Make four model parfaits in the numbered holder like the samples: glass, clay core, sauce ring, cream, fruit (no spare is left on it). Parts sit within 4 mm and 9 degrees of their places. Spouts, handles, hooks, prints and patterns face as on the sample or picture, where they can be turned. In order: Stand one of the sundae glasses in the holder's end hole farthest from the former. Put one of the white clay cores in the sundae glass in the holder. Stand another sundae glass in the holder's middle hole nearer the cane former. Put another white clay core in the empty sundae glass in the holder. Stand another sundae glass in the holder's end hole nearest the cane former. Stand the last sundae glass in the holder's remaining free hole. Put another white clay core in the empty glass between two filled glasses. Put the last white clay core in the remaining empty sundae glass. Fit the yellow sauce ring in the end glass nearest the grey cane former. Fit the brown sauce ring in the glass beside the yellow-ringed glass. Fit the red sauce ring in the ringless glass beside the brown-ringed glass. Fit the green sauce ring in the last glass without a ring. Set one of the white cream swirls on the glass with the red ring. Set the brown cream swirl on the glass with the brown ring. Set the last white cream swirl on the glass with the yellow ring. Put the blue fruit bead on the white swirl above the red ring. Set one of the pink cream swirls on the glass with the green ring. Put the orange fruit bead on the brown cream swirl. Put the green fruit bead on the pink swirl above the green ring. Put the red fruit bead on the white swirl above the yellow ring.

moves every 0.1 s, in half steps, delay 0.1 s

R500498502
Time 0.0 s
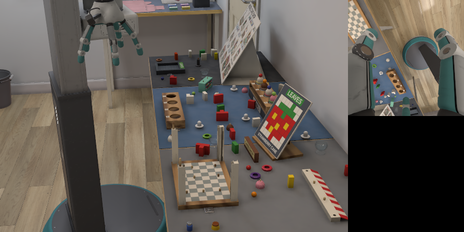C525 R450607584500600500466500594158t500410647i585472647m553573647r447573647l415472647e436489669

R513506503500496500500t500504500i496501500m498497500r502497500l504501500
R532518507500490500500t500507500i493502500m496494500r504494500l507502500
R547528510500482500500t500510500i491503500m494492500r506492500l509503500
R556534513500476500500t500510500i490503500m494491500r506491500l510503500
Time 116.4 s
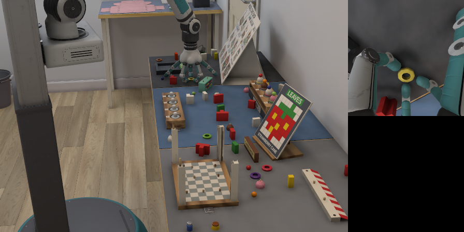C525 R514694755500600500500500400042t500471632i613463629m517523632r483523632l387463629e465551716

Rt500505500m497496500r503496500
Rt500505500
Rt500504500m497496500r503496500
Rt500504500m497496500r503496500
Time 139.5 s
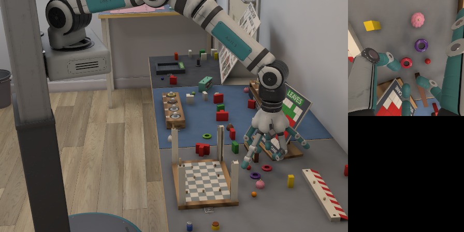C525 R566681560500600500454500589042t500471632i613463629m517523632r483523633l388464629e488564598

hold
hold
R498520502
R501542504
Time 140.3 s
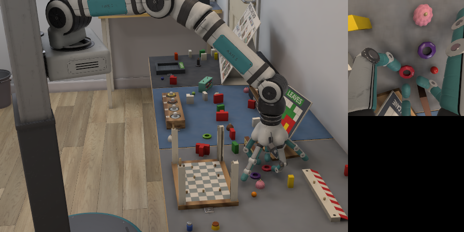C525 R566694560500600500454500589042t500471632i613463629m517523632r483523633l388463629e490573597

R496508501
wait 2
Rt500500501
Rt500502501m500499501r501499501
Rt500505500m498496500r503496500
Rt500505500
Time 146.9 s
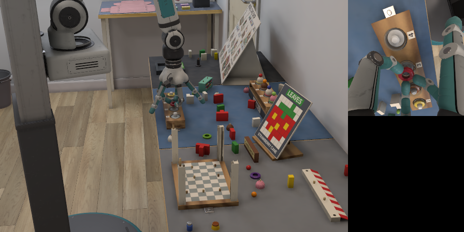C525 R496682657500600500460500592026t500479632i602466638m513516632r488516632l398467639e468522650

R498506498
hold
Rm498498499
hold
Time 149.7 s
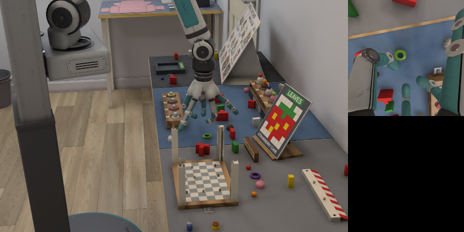C525 R523680616499600501448499585041t500471632i612464630m517523632r483523633l388464629e475528624

hold
hold
hold
hold
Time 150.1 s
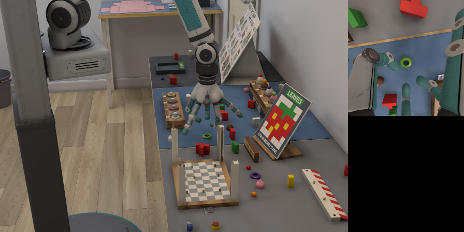C525 R524680614500600500448500585041t500471632i612464630m517523632r483523633l388464629e475528624

hold
R498498502
hold
hold
hold
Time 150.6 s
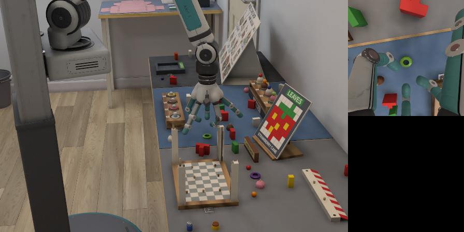C525 R524680614500600500448500585041t500471632i612464630m517523632r483523633l388464629e475528624

R500520500
R500544500
R498556500
R498554498
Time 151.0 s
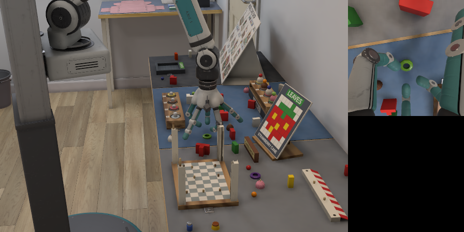C525 R524688614500600500448500585041t500471632i612464630m517523632r483523633l388464629e480534623

R498540498
R498524500
R498510500
hold
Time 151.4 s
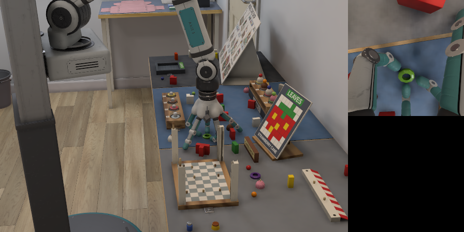C525 R524694614500600500448500585041t500471632i612464630m517523632r483523632l388464629e483538622

Rm500501501
hold
Rt500502501m499500501r500499501
Rt500505501m497497501r502496501
hold
Rt500505500m497496500r503496500
Rt500504500m497496500r503496500
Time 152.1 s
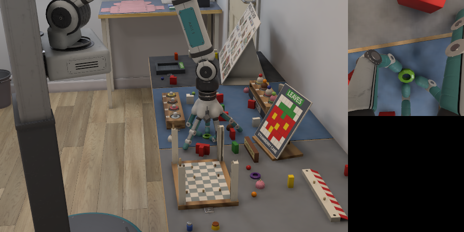C525 R524694614500600500448500585034t500476633i612464630m514520633r485520633l388464629e483538622

Rt500504500m497496500r503496500
Rt500504500m498496500r503496500
Rt500500499m500499499r500500499
Rt500502498i498500502m499498498r501499498l504501503
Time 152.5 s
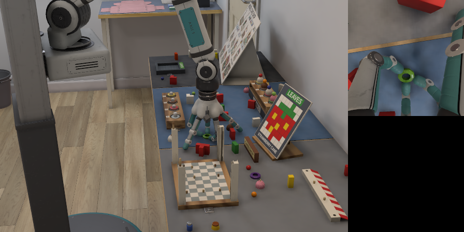C525 R524694614500600500448500585027t500479633i612464630m513518633r487517633l388464629e483538622

Ri495502505r501498498l506502505
Ri493502506m498497499r502498499l506502505
Rt500503499i493502506l506502505
Ri494502505l506502505
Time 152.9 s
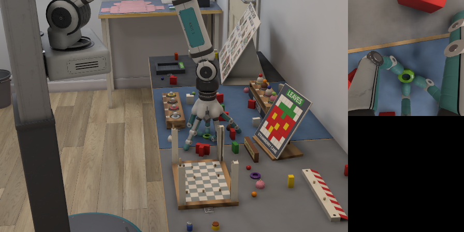C525 R524694614500600500448500585027t500479632i608465634m512517632r487517632l393465634e483538622

hold
Ri494502504l506502505
R498498500
R496480501
R494462501i494502505r501497499l506502504
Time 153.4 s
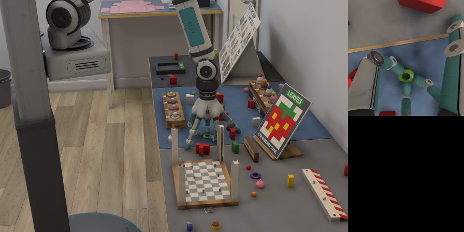C525 R524691614500600500448500585026t500479632i603467637m512517632r488517632l398467638e482537623

R488440509500502500500t500503498i494502504l506502504
R476430522500506500500i493502504l505501503
R454442543500510502500i498500501l505501503
R439462558500514502500i497501502r502498498
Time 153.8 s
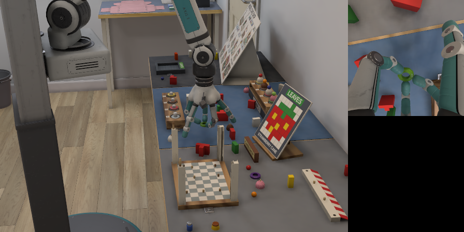C525 R519680619500600500451500587026t500479632i597469641m512517632r487517633l403468641e474526626

R432472566500514500500i496501502
R432474566500514500500i497501502l502501501
R434476563502514500500
R439478558502514500500i499500500l502501501
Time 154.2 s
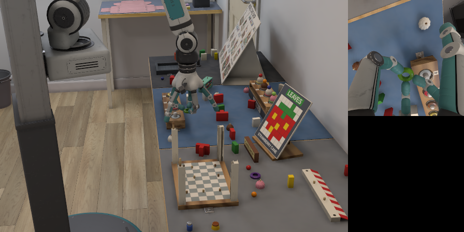C525 R505675633501600500461501592026t500479632i595469643m512517632r487517632l406469643e465518635

R450482545500510502500
R466486532500506502500
R481492516
hold
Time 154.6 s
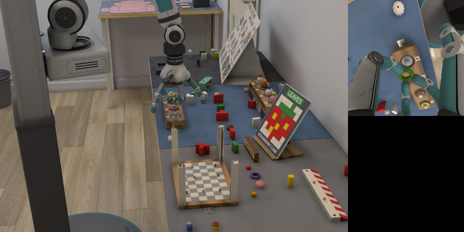C525 R497672641500600499466501594026t500479632i593469643m512517632r487517632l407470643e459514639

hold
hold
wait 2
R500500498
hold
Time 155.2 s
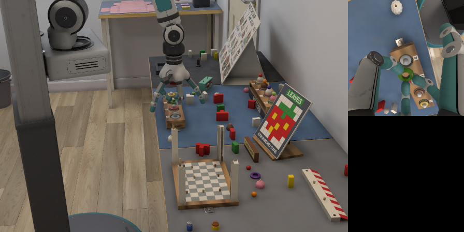C525 R497672641500600500466500594026t500479632i593469643m512517632r487517632l407470643e460515639

hold
hold
R497516497
R497532497
R500540498
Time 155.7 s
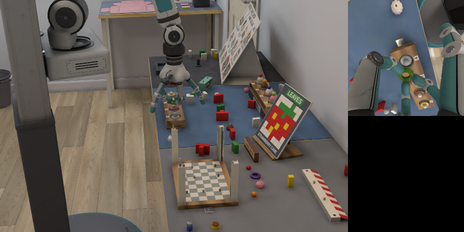C525 R497675641500600500466500594026t500479632i593469643m512517632r487517632l407470643e463517639

R500536500
R498526498
R498514498
R498508498
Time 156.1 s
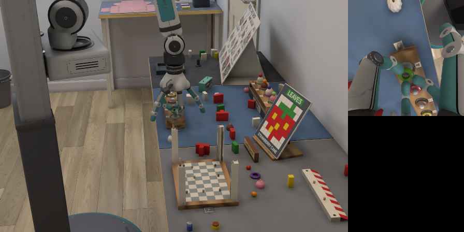C525 R497682641500600500466500594026t500479632i593469643m512517632r487517632l407470643e469521639

R498508498
hold
R500500500
hold
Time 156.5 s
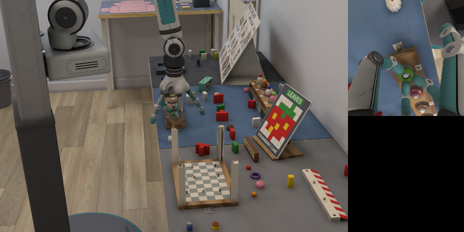C525 R497683641500600500466500594026t500479632i593469643m512517632r487517632l407470643e470522639

hold
Rt500502499r502498499
Rt500501500m499499500r501499500
R498496498t500499500m500501500r500501500
Rm501501500r499501500
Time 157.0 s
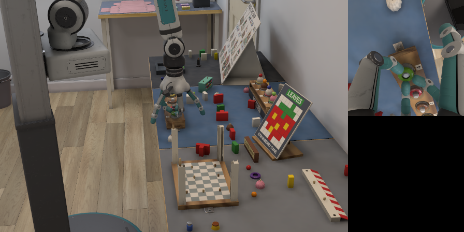C525 R497683641500600500466500594026t500479632i593469643m512517633r487517633l407470643e470522639

Rt500498500
Rt500496500i508498495m503503500r497503500l492497495
R500500498t500493500i512496493m504506500r496506500l487496492
Ri512496492l487496491
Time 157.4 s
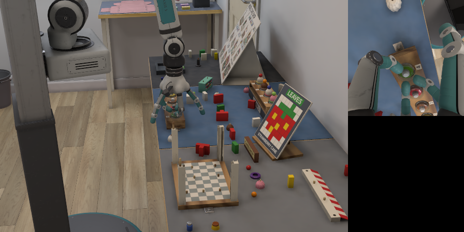C525 R497683641500600500466500594034t500475632i599468640m514520632r485520632l400468640e470522639

Ri511497492l489496491
R498494498i508497493l495498496
R498474498i507498494
R498450498l497499497
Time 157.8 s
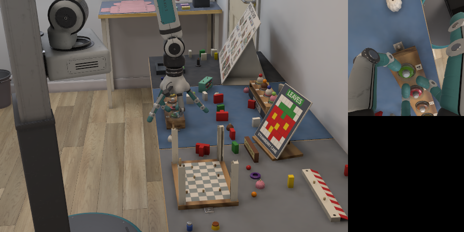C525 R497682641500600500466500594042t500471632i610464632m517523633r483523633l393465634e468520639

R498440500l495499496
R498446500l496499496
R498468498
hold
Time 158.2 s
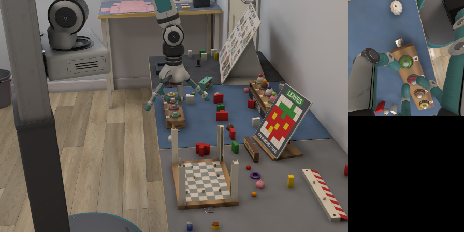C525 R497670641500600500466500594042t500471632i612464629m517523633r483523633l388464630e458513639

R500498498
hold
Rt500500501
Rt500493506i497501503m505506506r496506506l504501503
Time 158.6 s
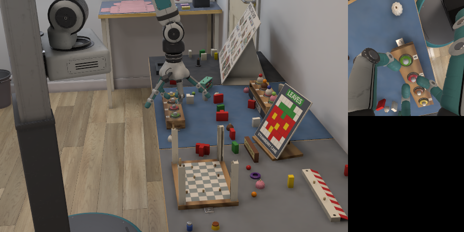C525 R497670641500600500466500594042t500471633i612464629m517523633r483524633l387464629e458513639

Rt500476515i488504510m516521515r485521515l512504510
Rt500456515i479507515m526536516r475535516l521507515
Rt500452508i477508514m530542508r470542508l523507514
Rt500463501i483506510m521529501r479529501l518506510
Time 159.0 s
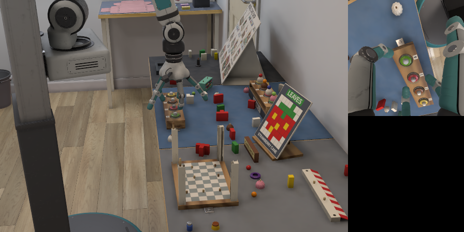C525 R497670641500600500466500594121t500431649i595469642m540555650r460555650l405469642e458513639

Rt500479498i491503505m513517497r487518497
Rt500491498i496501502
hold
Rt500504499i497501500m500500499r500500499l502501500
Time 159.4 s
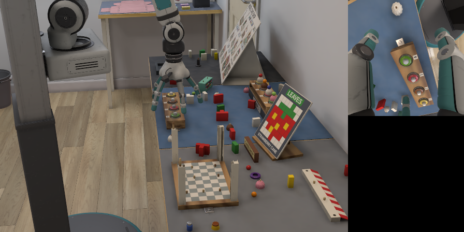C525 R497670641500600500466500594158t500411647i586472647m553572647r447573647l414472647e458513639

R498498492t500509500i495501500m497496500r503496500l505501500
R497498486t500512500i492502500m495494500r505493500l508502500
R496498482t500510500i491503500m494492500r506492500l509503500
R496498480t500507499i491503499m494492499r506492499l510503499
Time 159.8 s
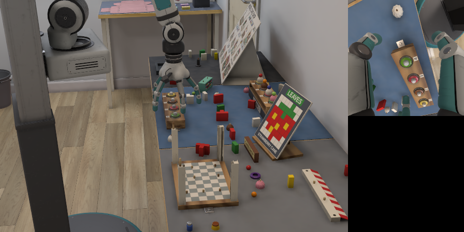C525 R497670638500600500466500594141t500424647i576475647m547564647r453564647l424475647e458513637

R496498482t500505499i491503499m494492499r506492499l510503499
R496498482t500504500i491503500m494492500r506492500l510503500
R496498480t500504500i490503500m494491500r506491500l510503500
R496500480t500505500i490503500m493491500r507491500l511504500
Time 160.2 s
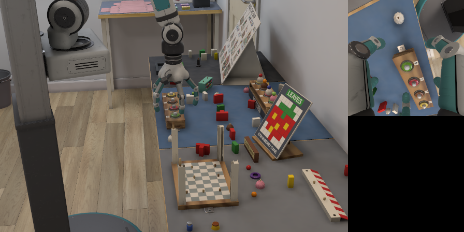C525 R496670634500600500466500594121t500429646i565479647m540554647r460554647l436479647e457513635

R495502478t500507500i490503500m493491500r507491500l511504500
R495504475t500508500i490503500m493491500r507491500l511504500
R496504472t500508500i489504500m493490500r507490500l511504500
R496504472t500508500i489504500m493490500r507490500l511504500
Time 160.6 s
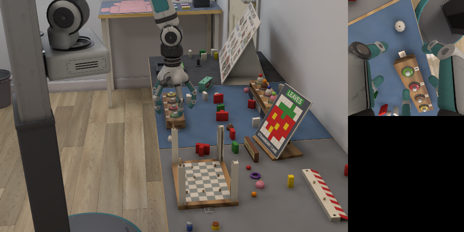C525 R495671630500600500466500594100t500437646i555482647m533545647r468545647l447483647e458513633

R497504474t500508500i489504500m493490500r507490500l511504500
R497504474t500508500i489504500m493490500r507490500l511504500
R497506474t500509500i489504500m493490500r507490500l511503500
R497506474500502500500t500510500i488504500m493490500r507490500l512503500
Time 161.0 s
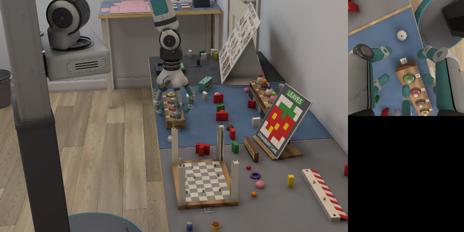C525 R495672624500600500466500594075t500447646i542487647m524534647r476534647l460487647e459514629

R497506474t500511500i488504500m493490500r507490500l512503500
R497506476t500512500i488504500m493490500r507490500l511504500
R497506476t500512500i489503500m497496500r503495500l505502500
R497506476t500512500i494502500m497496500r503495500l505502500
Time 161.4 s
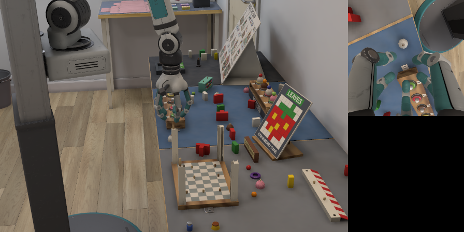C525 R495674619500600500467500594048t500461646i529491647m517523647r483523647l472491647e460515626

R497508476t500511500i496501499m498497500l504501500
R497508476t500503500i497501499m498498499r502498499l502501499
R496506480t500503499i492502497m495493497r505494497l508502497
R497504484t500501500i499500500m499499500r501500500l501500500
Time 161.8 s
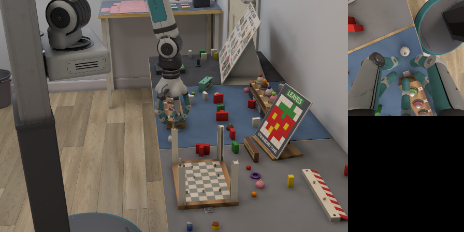C525 R494675614500600500467500594038t500470646i523492646m515520646r485520646l476492646e461517623

R497502486t500504501
R497502486t500504500
R497504488t500502499i498501499m499498499r501498499l503501499
R497504488t500502500i501500500m501501500r499500500l499500500
